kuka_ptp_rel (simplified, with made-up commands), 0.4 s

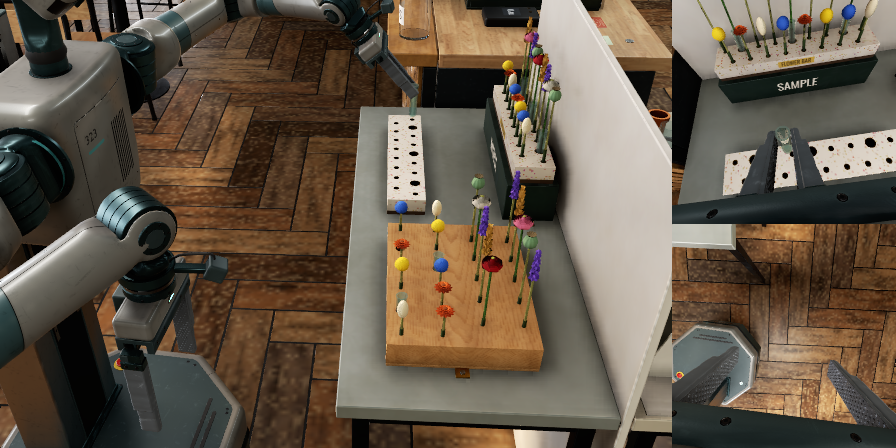R joints 103 83 -82 133 -74 104 -128, 377 -422 187, 0 0 -100, 0 -100 0, 128. L joints 83 83 -75 113 68 -65 39, 624 537 178, 64 6 -77, 9 -100 0, 20. Torso joints 584. Base. Camera 715 -1048 926, -14 80 -58, 99 16 -1

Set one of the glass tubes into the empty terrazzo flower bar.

L: PTP_REL {A1 -5.14, A2 2.10, A3 -1.85, A4 -6.50, A5 1.66, A6 9.28, A7 -6.65}
L: GRIP(17.0)
